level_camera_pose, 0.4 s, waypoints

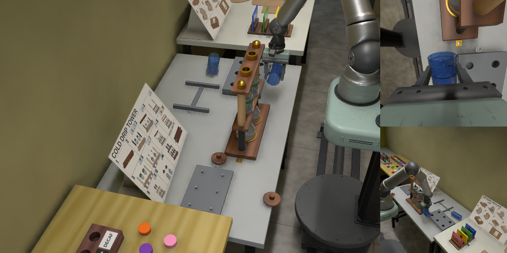R 277 1097 1498, -5 98 -17, -96 0 29, 60. Camera 1217, -6 67 74, 100 8 0
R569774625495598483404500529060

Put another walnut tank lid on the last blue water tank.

R569735623494584446401500510050
